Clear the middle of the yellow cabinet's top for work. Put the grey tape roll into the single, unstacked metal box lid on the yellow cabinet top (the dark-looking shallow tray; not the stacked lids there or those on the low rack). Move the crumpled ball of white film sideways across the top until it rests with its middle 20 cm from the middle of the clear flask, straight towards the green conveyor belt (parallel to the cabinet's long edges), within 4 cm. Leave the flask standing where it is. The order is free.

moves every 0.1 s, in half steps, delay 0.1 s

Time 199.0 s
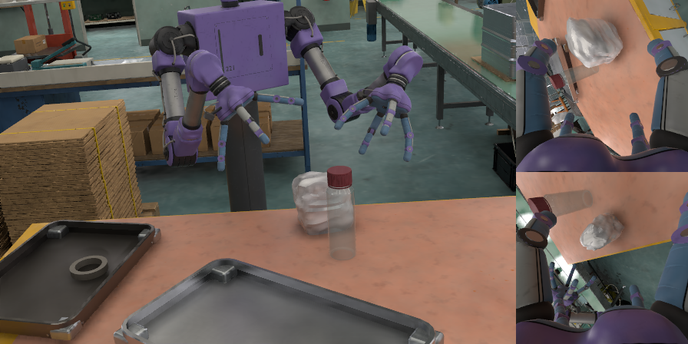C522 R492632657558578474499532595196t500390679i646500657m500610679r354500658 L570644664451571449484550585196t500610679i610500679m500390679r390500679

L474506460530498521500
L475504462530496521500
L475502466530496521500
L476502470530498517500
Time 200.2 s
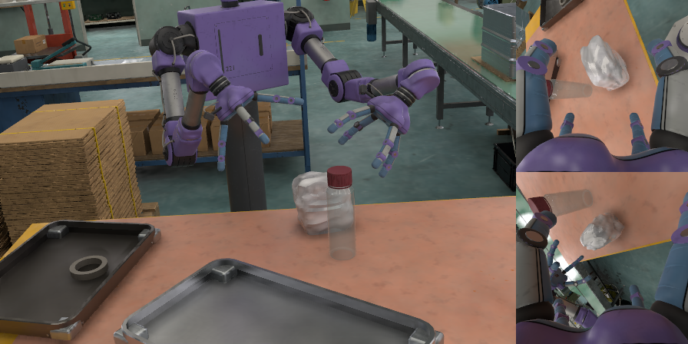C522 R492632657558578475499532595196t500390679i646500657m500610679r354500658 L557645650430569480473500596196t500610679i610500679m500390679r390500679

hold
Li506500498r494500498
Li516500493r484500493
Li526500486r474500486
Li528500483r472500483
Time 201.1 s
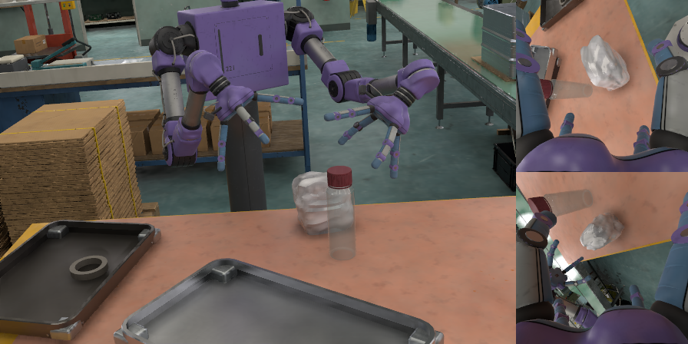C522 R492632657558578475499532595196t500390679i646500657m500610679r354500658 L557645650430569480473500596196t500610679i643500660m500390679r357500660

L498502500t500494500m500506500
L491510498t500488500m500512500
L480518493t500488500m500512500
L468530490t500491500m500511500
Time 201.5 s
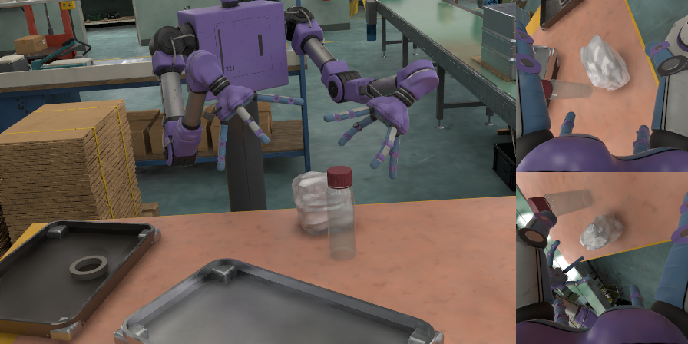C522 R492632657558578475499532595196t500390679i646500657m500610679r354500658 L557646650430569480473500596187t500603679i643500661m500397679r357500661

L459538487t500494500m500511500
L450548485t500496500i503500497m500504500
L444554484t500495500m500504500
L448552485t500502500m500505500r497500497
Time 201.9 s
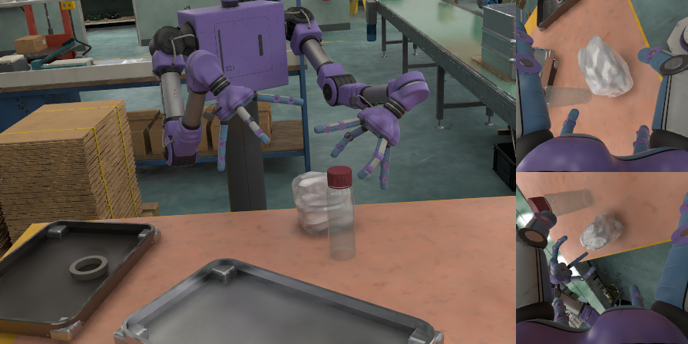C522 R492632657558578475499532595196t500390679i646500657m500610679r354500658 L550653648430569481473500596165t500593679i643500660m500409679r357500661

L455542488t500492501i501500499m500520500r500500499
L464536490t500497500i504500496m500501500r497500497
L470528491m500501500
L480518493t500501499m500491499r495500496
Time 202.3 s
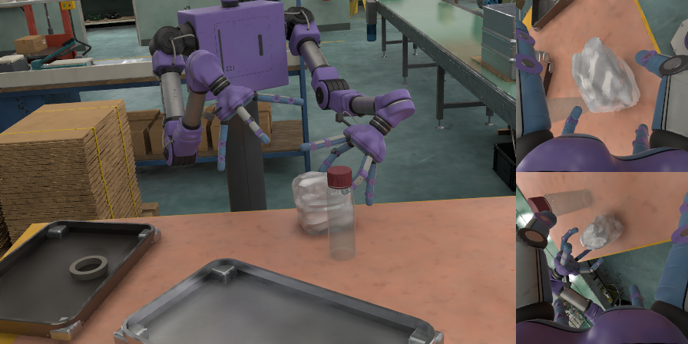C522 R492632657558578475499532595196t500390679i646500657m500610679r354500658 L538664645430569481473499596146t500587680i641500662m500421679r360500663

L487512496i503500497r495500496
L494506499r495500496
L498504500i503500497m500498500
Li506500495
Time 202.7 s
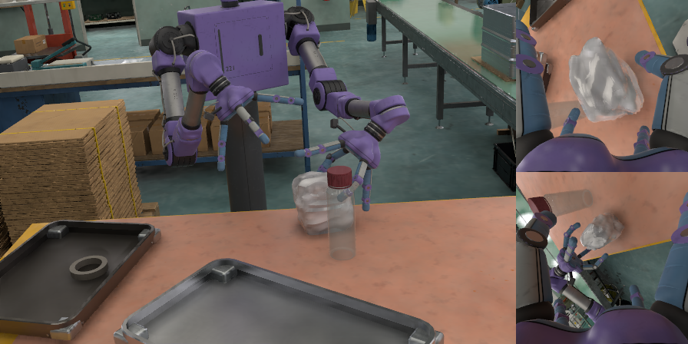C522 R492632657558578475499532595196t500390679i646500657m500610679r354500658 L535667644430569480473500596155t500588679i640500663m500413679r355500659

hold
Lt500493500m500507500
Lt500488500i503500497m500513500
Lt500489500m500513500
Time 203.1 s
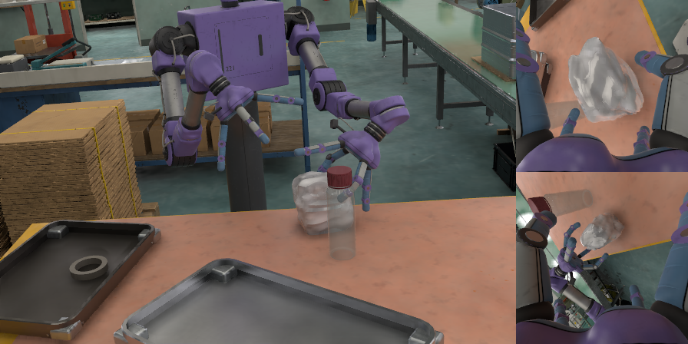C522 R492632657558578475499532595196t500390679i646500657m500610679r354500658 L535667644430569480473500596153t500586679i645500659m500413679r356500659

Lt500493500m500513500
Lm500512500
Lt500497500m500512500
Lt500494500m500512500
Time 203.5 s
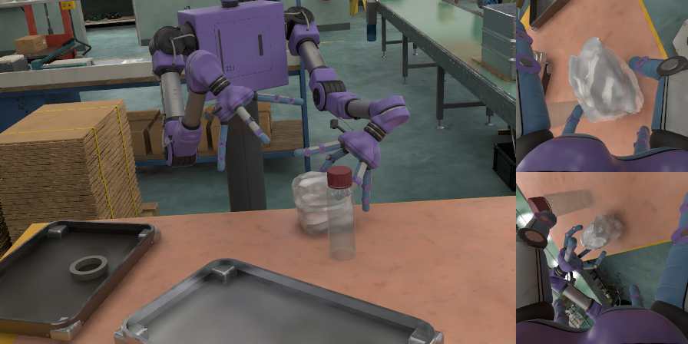C522 R492632657558578475499532595196t500390679i646500657m500610679r354500658 L535667644430569480473500596128t500575679i643500660m500428679r356500659

Lt500489500m500512500
Lt500488500m500512500
Lt500488500m500512500
Lt500488500m500510500
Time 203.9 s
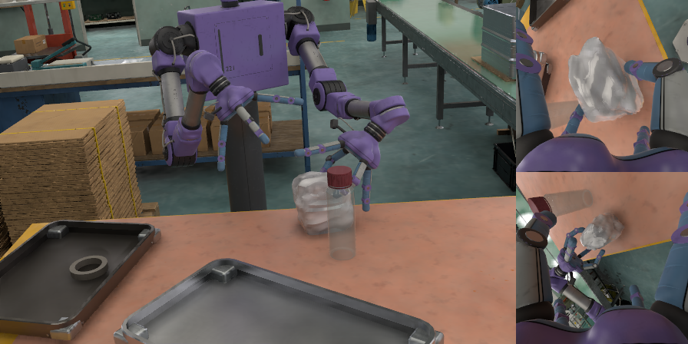C522 R492632657558578475499532595196t500390679i646500657m500610679r354500658 L535667644430569480473500596101t500564679i643500661m500444679r356500659

Lt500499500m500501500
Lt500490497i501500499m500515495r501500500
Lt500480494i498500502m500531488r504500503
Lt500471490i494500505m500540482r507500506
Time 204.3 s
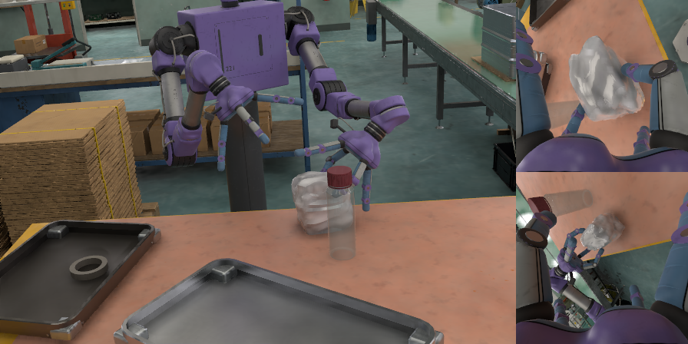C522 R492632657558578475499532595196t500390679i646500657m500610679r354500658 L535667644430569480473500596092t500560679i642500661m500448679r357500660

Li492500506m500539483r506500505
Lt500471490i492500506m500540483r505500504
Li493500505r505500503
Li493500505r504500503
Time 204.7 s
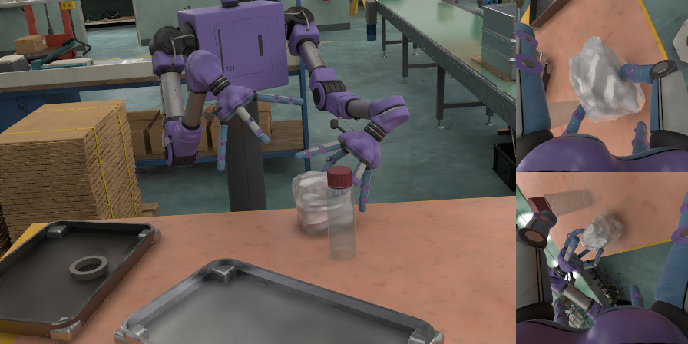C522 R492632657558578475499532595196t500390679i646500657m500610679r354500658 L535667644430569480473500596089t500558678i635500666m500449678r365500667

hold
hold
L500490500500498500500i500500499m501540483r499500499
L504480499500496500500
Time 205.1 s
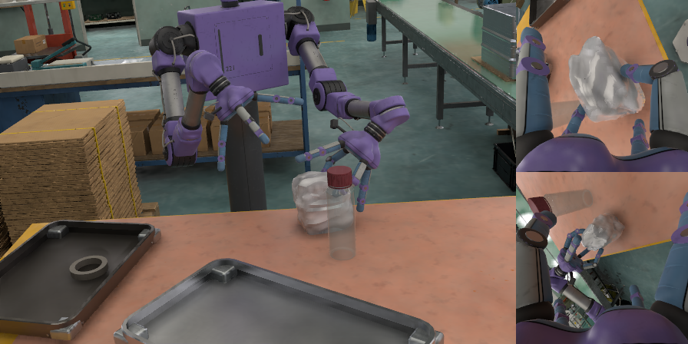C522 R492632657558578475499532595196t500390679i646500657m500610679r354500658 L535667644430569480473500596089t500558678i628500672m499449678r371500671

L522474498500490500500i501500499
L544474496500482500500i494500503
L568480494500472500500i492500504
L584488493500466500500
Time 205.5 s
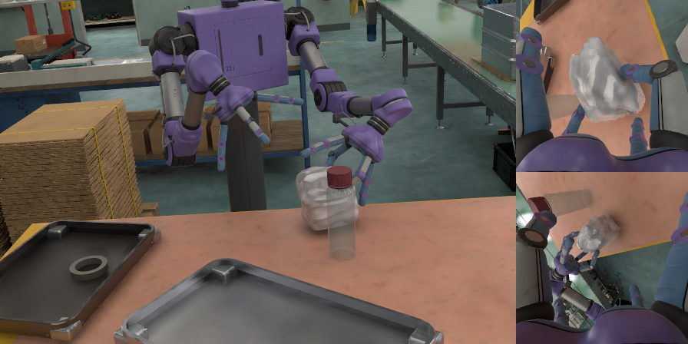C522 R492632657558578475499532595196t500390679i646500657m500610679r354500658 L538663643431569477467500595089t500558678i628500671m500449678r375500674

L592496493498464502500i494500503r496500497
L592500491498462500500i494500503
L582500481500462500500
L570498471500462500500
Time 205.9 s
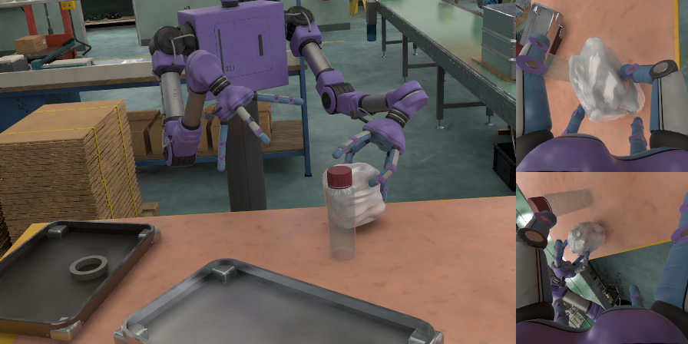C522 R492632657558578475499532595196t500390679i646500657m500610679r354500658 L557661641439569460445499584089t500558678i619500676m500449678r376500674

L560498461498460498500
L552496452498460498500
L545496447498460498500
L540496444500460498500
